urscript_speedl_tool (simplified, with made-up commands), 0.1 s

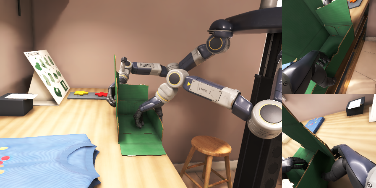R -75 254 930, 49 54 -69, -87 29 -39, 66, tips 14 7 125, 21 88 125, 4 88 125, -12 86 122, -28 87 110. L 60 312 775, 9 99 5, 92 -6 -38, 58, tips 16 -11 124, 21 -82 125, 4 -86 123, -12 -78 122, -28 -80 109. Base. Camera 331, 2 23 97, 100 -7 0

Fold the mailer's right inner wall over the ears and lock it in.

right: speedl(in_tool([0.021, -0.003, -0.008, -0.15, 0.21, 0.41]), a=5)
right: rq_move(130)
right: set_thumb([0.001, 0.052, -0.010])
right: set_index([0.000, -0.024, 0.000])
right: set_middle([0.000, -0.018, -0.010])
right: set_ring([0.000, 0.000, 0.000])
right: set_little([0.000, 0.000, 0.000])
left: speedl(in_tool([0.000, 0.000, 0.000, 0.00, 0.00, 0.00]), a=5)
left: rq_move(106)
left: set_thumb([0.000, 0.000, 0.000])
left: set_index([0.000, 0.000, 0.000])
left: set_middle([0.000, 0.000, 0.000])
left: set_ring([0.000, 0.000, 0.000])
left: set_little([0.000, 0.000, 0.000])
set_base([0.000, 0.000, 0.00])
